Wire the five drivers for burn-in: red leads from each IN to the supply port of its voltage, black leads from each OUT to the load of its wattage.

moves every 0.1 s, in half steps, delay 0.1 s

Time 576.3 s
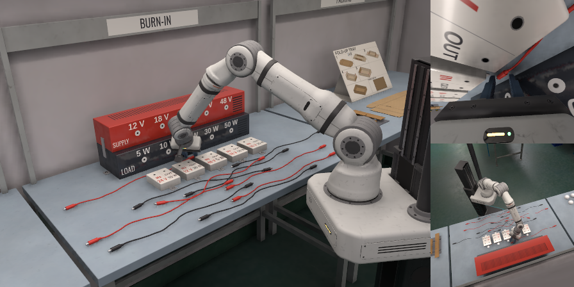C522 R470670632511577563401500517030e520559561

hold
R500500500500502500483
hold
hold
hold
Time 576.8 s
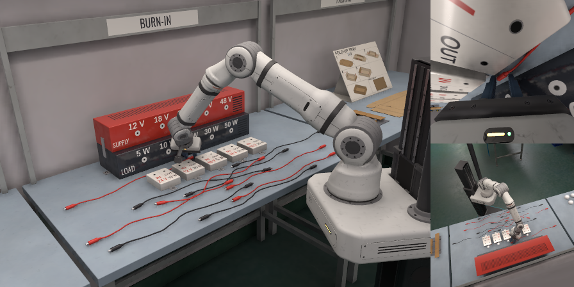C522 R470671632511577563402500517023e520559561

hold
hold
hold
hold
R501504499500500500503
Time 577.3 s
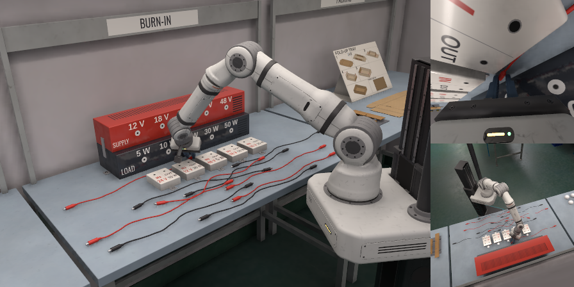C522 R470670632511577563402500517014e520559561

R500504497
R500506494
R500506494
R500504497500500500497
hold
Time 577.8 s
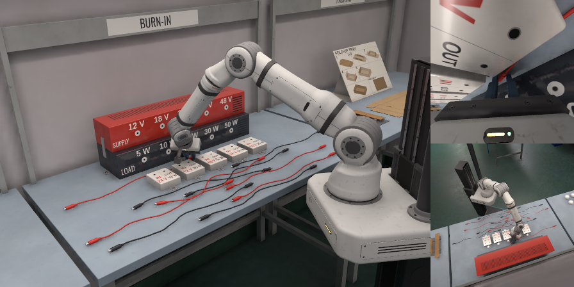C522 R470671631511577563402500518018e519559561

R501502499
hold
R500500500500498500492
R500500500500498500492
R501500501500500500495
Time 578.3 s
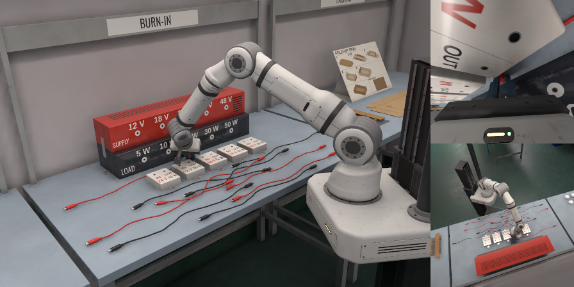C522 R470671631511577564401500517010e519559561

R503500500499500499495
R503500500499500499495
hold
hold
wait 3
R500494500
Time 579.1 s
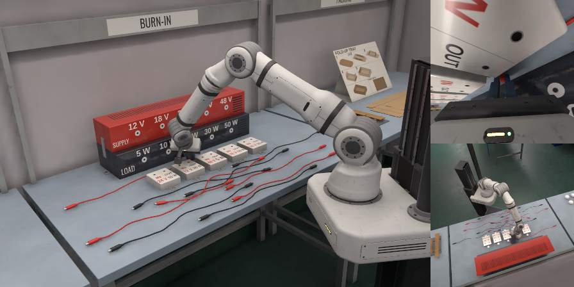C522 R470671631511577563401500517010e519559561

R503486497500502500500
R507466493497506509500
R508448488492512517500
R507442487484522532500
R504448487479532543500
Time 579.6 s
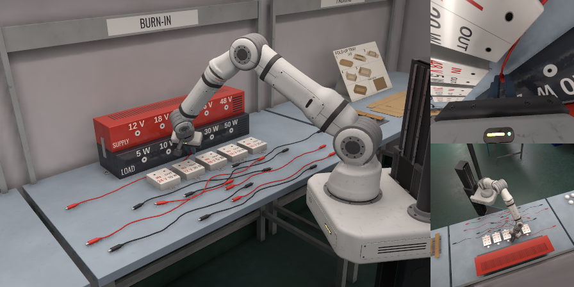C522 R471663629508580559403492524010e523553559

R501454487476538549500
R499458486475538550500
R499462483475540550500
R497462483476540549500
R495464482478540550500
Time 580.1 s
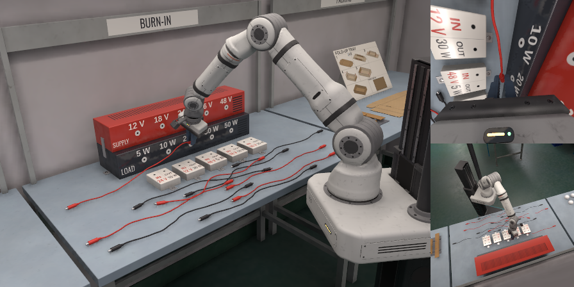C522 R471651625486590542431461561010e536539559

R494466480478542550500
R492468479478544548500
R489470476479544546500
R488472475479544546500
R488472472479544546500
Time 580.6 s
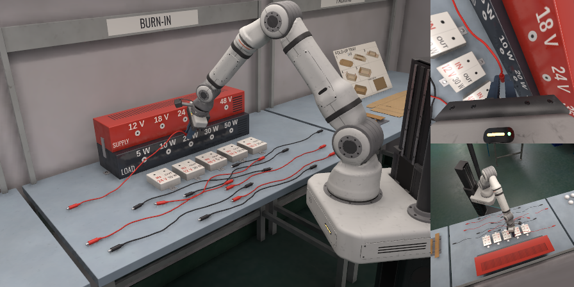C522 R469642619460585536483455588011e545531556

R485476469479544543500
R483480465480544542500
R479484461482546540500
R480490457482550540500
R478508456482552537500
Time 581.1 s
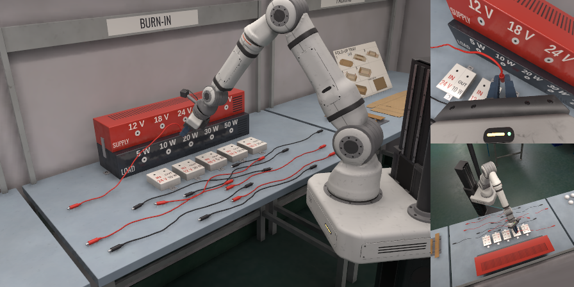C522 R464637610445572543538476589011e548526550

R480528457483554533500
R486552471487550526500
R494566486491542519500
R497562494493526510500
R500544497
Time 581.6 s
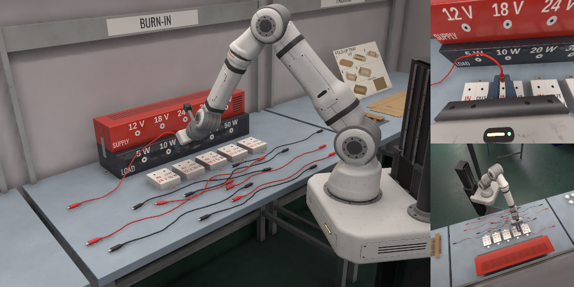C522 R461648602451565558577501564011e537532545

R501524499
R500510500
R500504500
R500502500
hold
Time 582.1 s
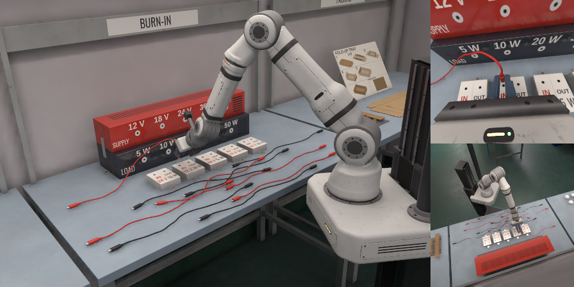C522 R461654602451565559578501563011e533536546

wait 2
R501506499
R503514497
R501518496
R501518496
R503514497
